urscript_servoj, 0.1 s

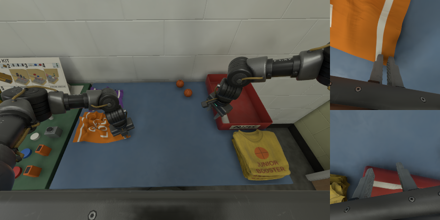R joints 94 33 -119 104 -60 -10 39, 521 -251 931, 13 0 -99, 85 52 11, 46. L joints 68 31 -101 97 -70 -22 0, 452 217 814, 0 0 -100, 44 -90 0, 10. Torso joints 829. Base. Head 0 54. Camera 123 -1 1514, 58 0 -81, 0 -100 0
servoj([1.6378, 0.5726, -2.0768, 1.8233, -1.0523, -0.1814, 0.6738]) # right
rq_move(149) # right
servoj([1.1839, 0.5329, -1.7602, 1.6930, -1.2178, -0.3777, 0.0081]) # left
rq_move(233) # left
set_torso([0.829])
set_base([0.000, 0.000, 0.0000])
set_head([-0.0015, 0.9489])

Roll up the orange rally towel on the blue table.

servoj([1.6399, 0.5513, -2.0902, 1.8446, -1.0474, -0.1934, 0.5366]) # right
servoj([1.1746, 0.4720, -1.7478, 1.6640, -1.2390, -0.3847, 0.1038]) # left
rq_move(232) # left
